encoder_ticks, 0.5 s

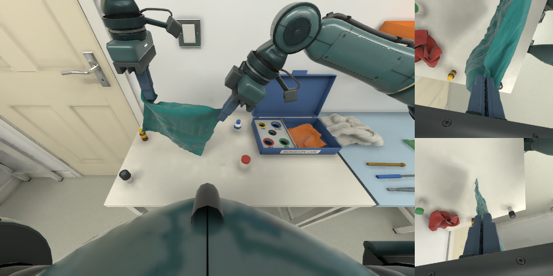R joints 93 40 -75 114 104 -77 -7, 400 -40 256, 5 47 -88, -99 12 1, 2. L joints 138 32 -122 99 129 -83 143, 431 147 300, 0 0 -100, -100 1 0, 2. Torso joints 343. Base. Head 0 48. Camera 108 0 489, 67 0 -74, 0 -100 0
3112,2500,1200,3343,3229,1168,1970,2,3621,2408,657,3180,3511,1107,3675,2,343,0,0,2048,2048,2594

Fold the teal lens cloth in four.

3151,2449,1196,3263,3268,1064,1875,0,3627,2428,653,3248,3500,1137,3715,1,343,0,0,2048,2047,2593
